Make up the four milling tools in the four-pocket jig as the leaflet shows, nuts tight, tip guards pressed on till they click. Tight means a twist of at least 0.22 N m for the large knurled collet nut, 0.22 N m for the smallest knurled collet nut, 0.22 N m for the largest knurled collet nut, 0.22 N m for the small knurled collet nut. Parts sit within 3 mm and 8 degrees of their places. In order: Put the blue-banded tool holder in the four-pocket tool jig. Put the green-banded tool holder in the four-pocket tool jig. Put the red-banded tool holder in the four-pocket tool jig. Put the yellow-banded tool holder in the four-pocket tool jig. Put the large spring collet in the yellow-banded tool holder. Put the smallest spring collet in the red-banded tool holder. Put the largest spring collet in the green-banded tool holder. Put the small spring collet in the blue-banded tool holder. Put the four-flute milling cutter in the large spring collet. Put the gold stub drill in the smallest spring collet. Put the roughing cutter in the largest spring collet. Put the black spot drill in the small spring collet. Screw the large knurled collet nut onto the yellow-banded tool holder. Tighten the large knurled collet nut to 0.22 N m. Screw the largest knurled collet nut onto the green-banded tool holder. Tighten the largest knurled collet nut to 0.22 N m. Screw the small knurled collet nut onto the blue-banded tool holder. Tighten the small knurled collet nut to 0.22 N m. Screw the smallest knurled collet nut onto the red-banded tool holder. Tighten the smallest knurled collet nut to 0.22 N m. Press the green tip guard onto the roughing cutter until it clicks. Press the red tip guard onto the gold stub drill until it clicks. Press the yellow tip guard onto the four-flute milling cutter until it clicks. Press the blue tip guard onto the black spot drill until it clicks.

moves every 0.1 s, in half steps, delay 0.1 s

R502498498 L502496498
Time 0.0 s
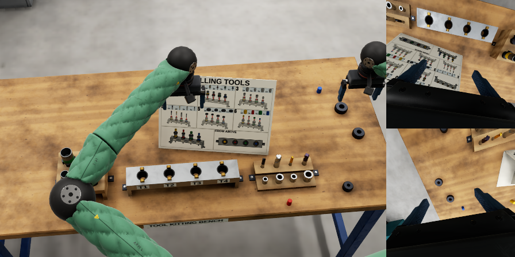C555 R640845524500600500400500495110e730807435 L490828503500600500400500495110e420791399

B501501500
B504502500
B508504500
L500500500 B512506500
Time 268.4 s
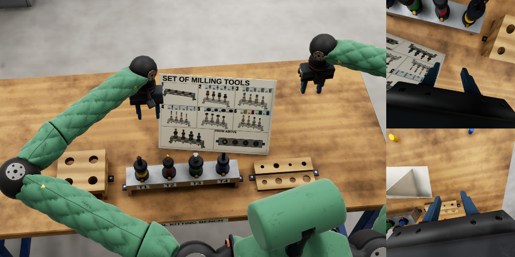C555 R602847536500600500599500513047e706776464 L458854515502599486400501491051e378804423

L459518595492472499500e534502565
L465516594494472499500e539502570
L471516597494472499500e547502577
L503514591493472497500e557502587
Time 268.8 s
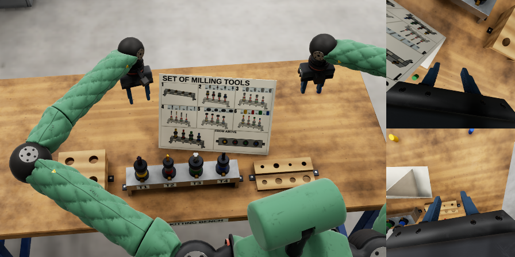C555 R602847536500600500599500513047e706776464 L449858536507598480405500470051e385803435

L538516586493472497500e567504595
L568514579493472497500e573506596
L579512575493472497500e579510595
L583510572493472495500e579514587
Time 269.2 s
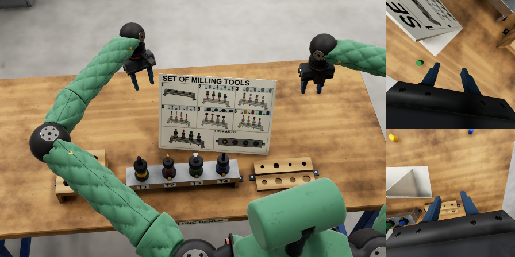C555 R602847536500600500599500513047e707776464 L455862556514596475413500450051e397803452

L585512572495470495500e584518588
L577520565495472495500e580520579
L569536556495474495500
L543562537497482494500
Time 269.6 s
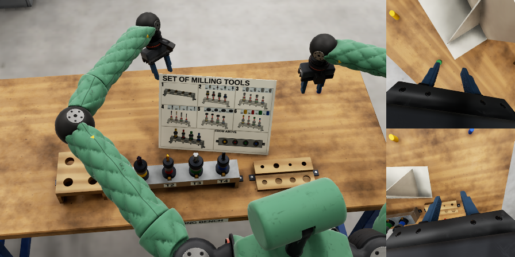C555 R602847536500600500599500513047e707776464 L472866572523594474426500433051e412805468

L519588515499490496500
L504598501
L500592498e518552519
L500574498e519538517
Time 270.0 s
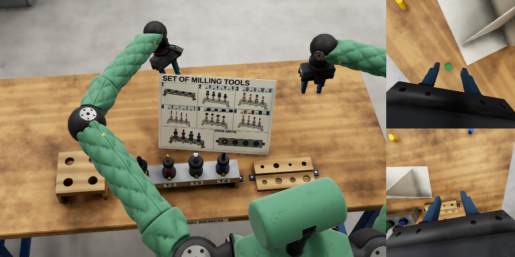C555 R602847536500600500599500513047e707776464 L478883578528593474433500426051e416815474

L502550498
L502522498
hold
hold
